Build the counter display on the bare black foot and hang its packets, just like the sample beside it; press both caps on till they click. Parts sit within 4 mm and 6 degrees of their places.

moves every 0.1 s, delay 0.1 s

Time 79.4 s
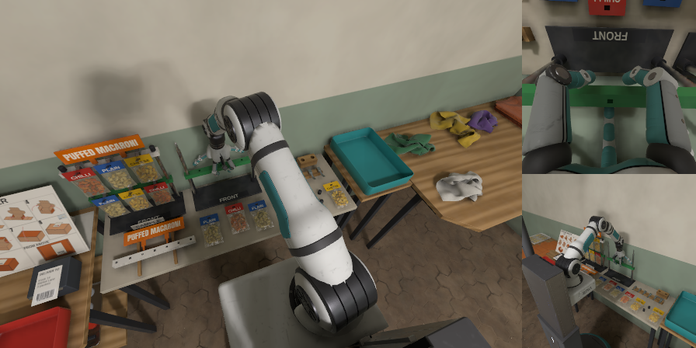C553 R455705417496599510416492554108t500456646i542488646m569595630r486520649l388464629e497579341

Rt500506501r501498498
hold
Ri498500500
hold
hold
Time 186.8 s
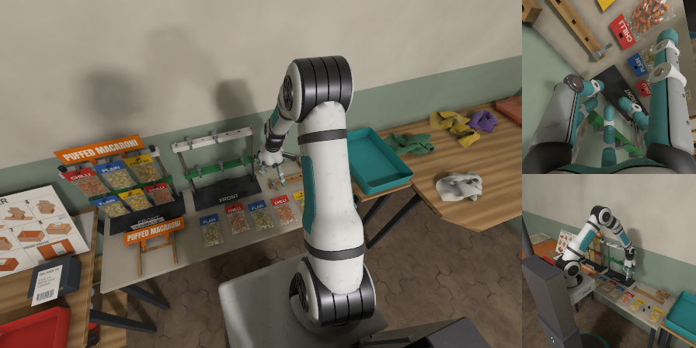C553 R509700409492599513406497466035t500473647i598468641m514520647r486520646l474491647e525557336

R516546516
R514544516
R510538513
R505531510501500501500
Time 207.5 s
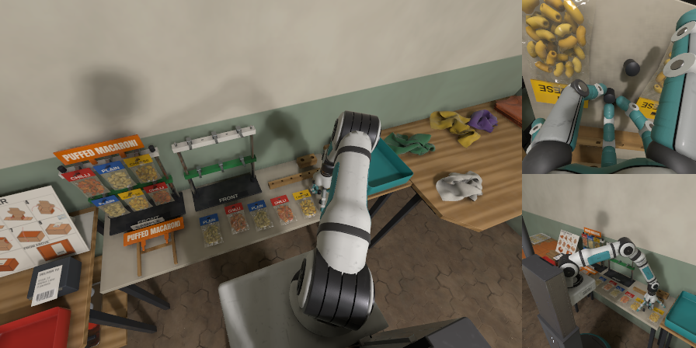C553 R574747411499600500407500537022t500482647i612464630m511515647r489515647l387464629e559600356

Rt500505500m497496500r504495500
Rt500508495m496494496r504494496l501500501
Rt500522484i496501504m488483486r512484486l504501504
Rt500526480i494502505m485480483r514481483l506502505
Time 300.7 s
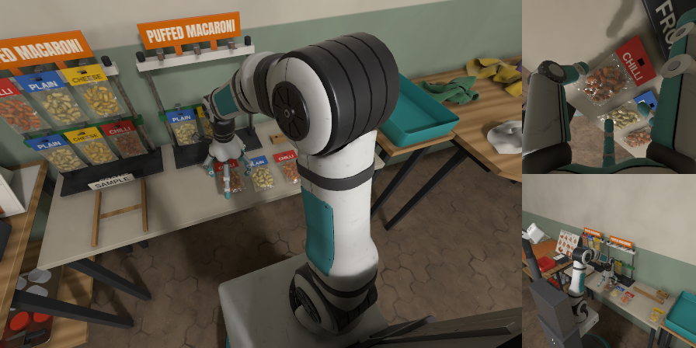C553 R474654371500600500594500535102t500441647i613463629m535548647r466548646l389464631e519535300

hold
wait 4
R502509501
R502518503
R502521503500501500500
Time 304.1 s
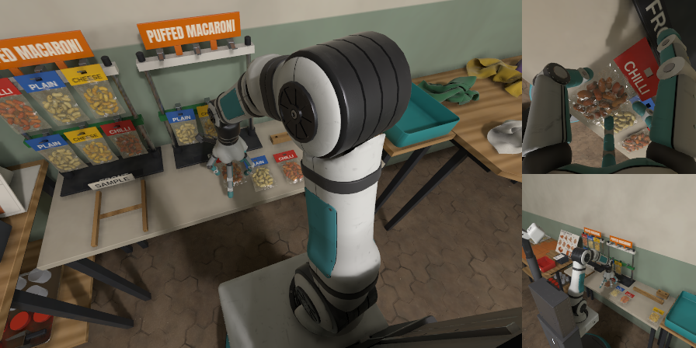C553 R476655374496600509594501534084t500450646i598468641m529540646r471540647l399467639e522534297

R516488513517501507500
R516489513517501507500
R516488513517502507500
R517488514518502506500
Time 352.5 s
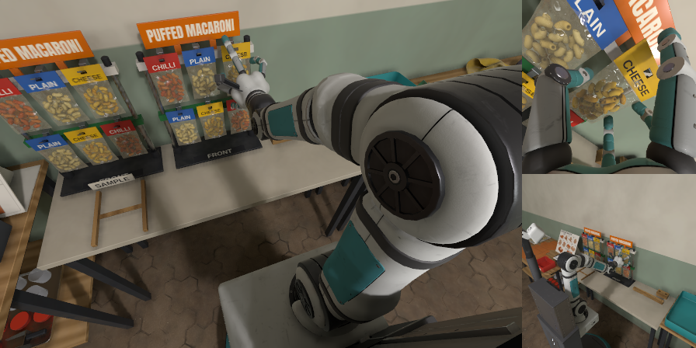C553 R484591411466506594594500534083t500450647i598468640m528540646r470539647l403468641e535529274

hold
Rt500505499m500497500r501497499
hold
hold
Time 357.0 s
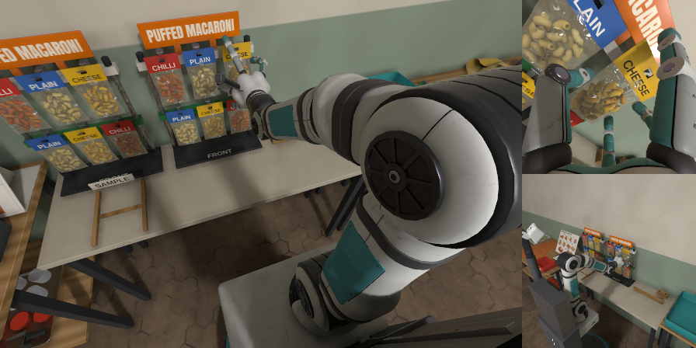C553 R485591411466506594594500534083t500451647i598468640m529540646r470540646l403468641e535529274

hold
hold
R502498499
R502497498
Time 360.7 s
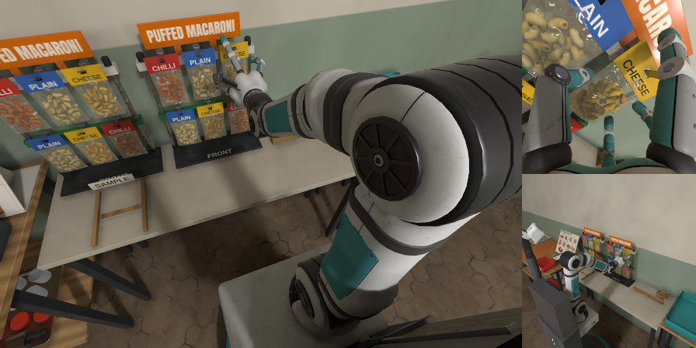C553 R482593415466506594594500534085t500449647i598468640m529541646r470540646l403468641e533530279

R502500501t500499500m501501500r499501500
R503499499t500495500m503504500r497504500
R503499499t500491500i507498495m505506500r495506500l492498495
R504499498t500493500i511497493r496506500l490497493
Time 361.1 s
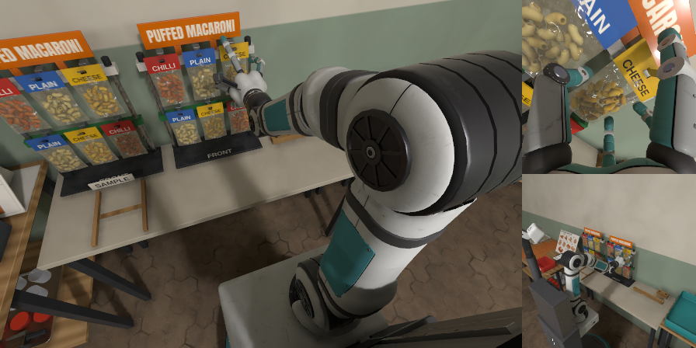C553 R483593415466506594594500534088t500448647i598468640m530542646r469542646l403468641e533530280

R504499497i511497492l489496492
R503499498i509497493m502502500l491497493
Rl493498495
Ri503499497
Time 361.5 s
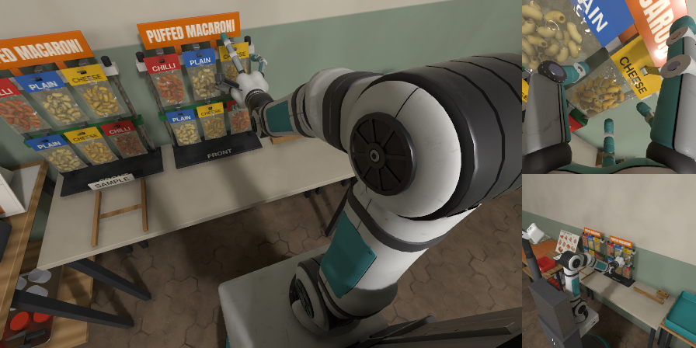C553 R484593415466506594594500534102t500441647i609465632m534547646r465547646l392465633e533530279

Ri501500499
Ri501500499l499500499
Ri503499497l498499498
hold
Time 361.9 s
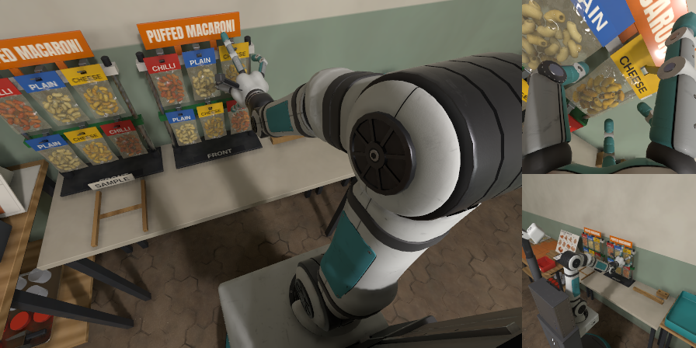C553 R484593415466506594594500534102t500441647i610464631m535548646r465547646l389464631e533530279

hold
hold
hold
hold
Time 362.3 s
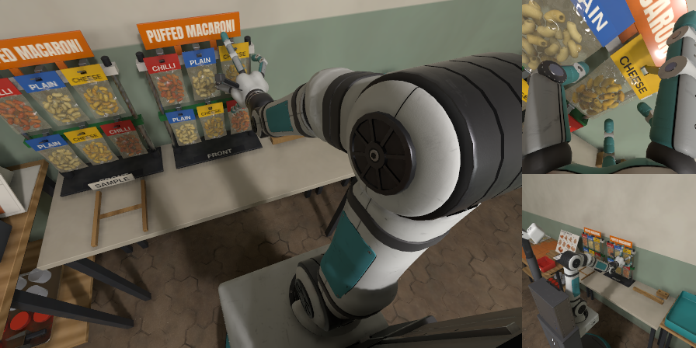C553 R484593415466506594594500534102t500441647i611464631m535548646r465547646l387463629e533530279

R505498489
R509497478
R513495472503497500500
R515495473505494500500
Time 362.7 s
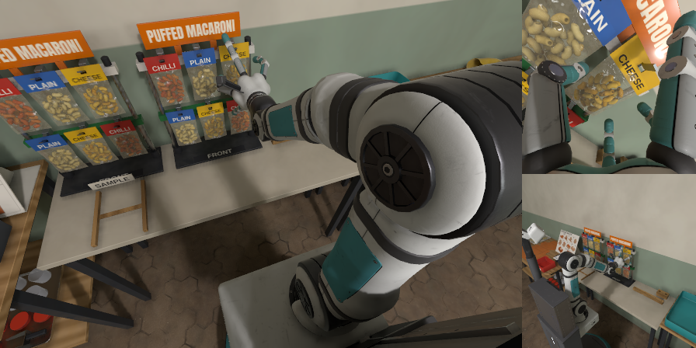C553 R486592409465505594594500535102t500441647i611464631m535548646r465547646l387463629e536529271

R513497480505493500500
R509498488504492500500
R507499493503492500500
R507499493502492501500
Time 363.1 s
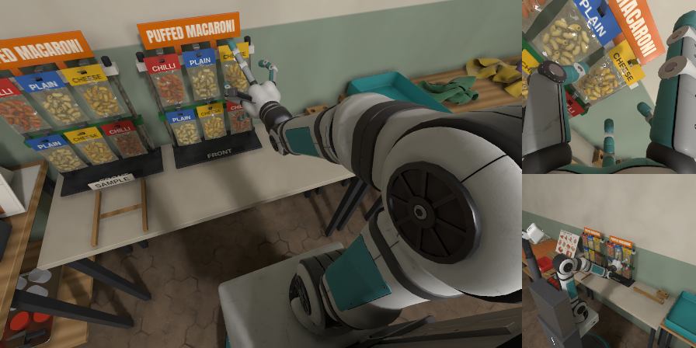C553 R490591401455499589589497545102t500441647i611464631m535548646r465547646l387463629e537530267

R507498493502492501500
R507498493501492500500
R507499494501492500500
R507498494500491500500
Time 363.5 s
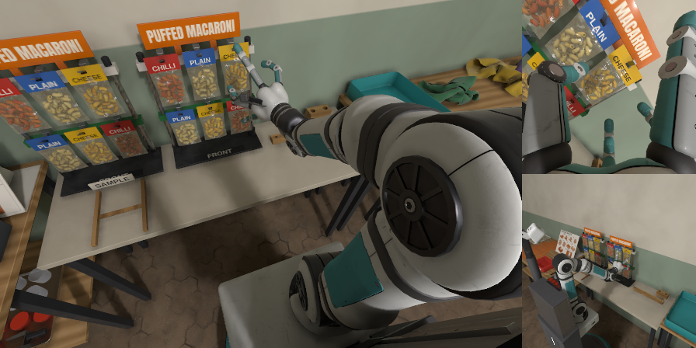C553 R493591398446497584584496554102t500441647i611464631m535548646r465547646l387463629e536530266

R509498493499488500500
R510497491498485500500
R510497491497485499500
R510498491496486497500
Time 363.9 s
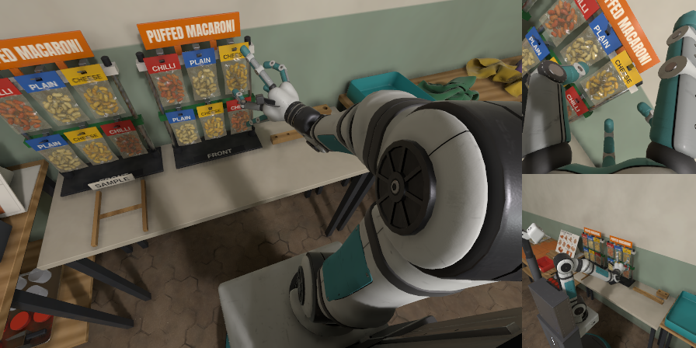C553 R496590395432498573573497568102t500441647i611464631m535548646r465547646l387463629e535529268

R508498493495487497500
R506499495496490497500
R505499496497493498500
R504498496498496499500
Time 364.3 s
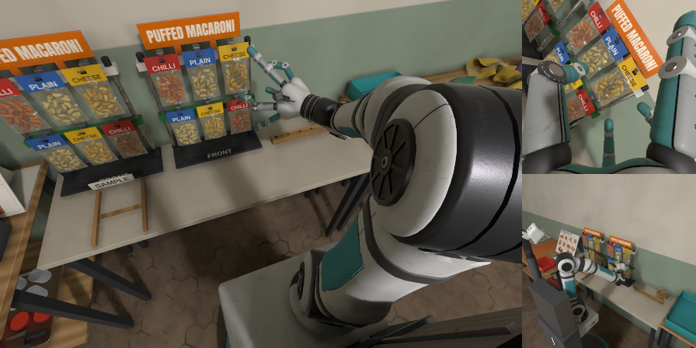C553 R499590391420505559559499580102t500441647i611464631m535548646r465547646l387463629e535529271

R503499497
hold
hold
R500499500
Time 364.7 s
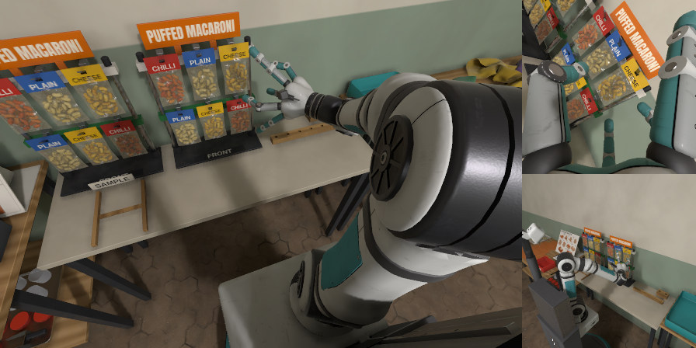C553 R500589390418507556556500583102t500441647i611464631m535548646r465547646l387463629e535529271

hold
hold
hold
R500498500
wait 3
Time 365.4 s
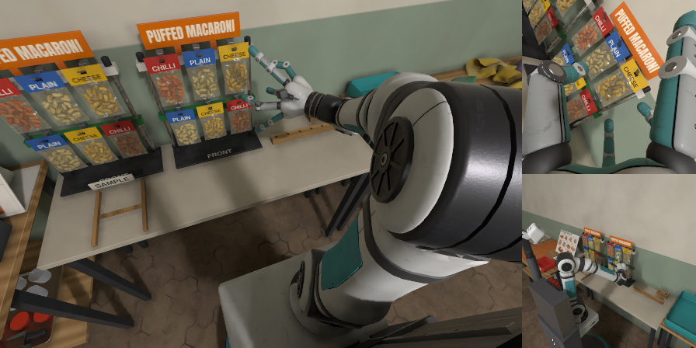C553 R499589390418507556556500583102t500441647i611464631m535548646r465547646l387463629e535529271

hold
hold
hold
hold
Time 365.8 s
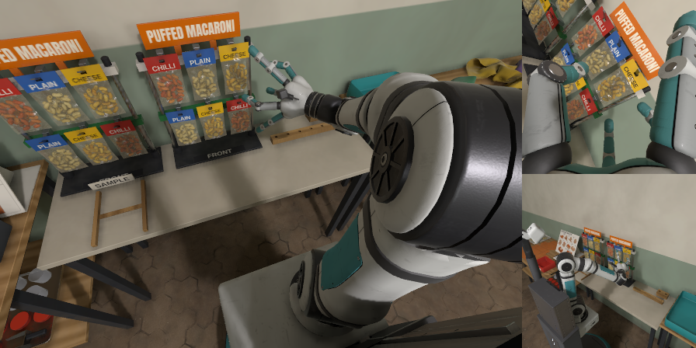C553 R499589390418507556556500583102t500441647i611464631m535548646r465547646l387463629e535529271

hold
hold
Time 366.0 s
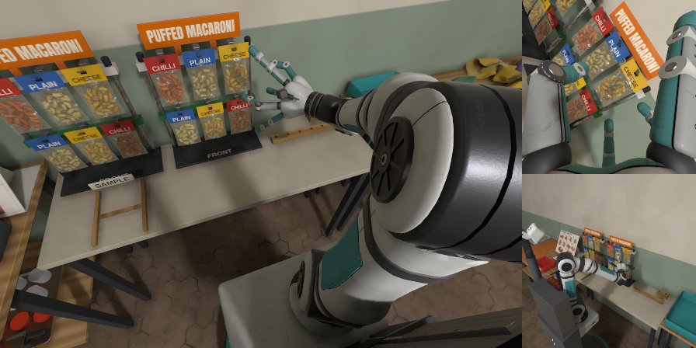C553 R499589390418507556556500583102t500441647i611464631m535548646r465547646l387463629e535529271

hold
hold
hold
hold
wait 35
done
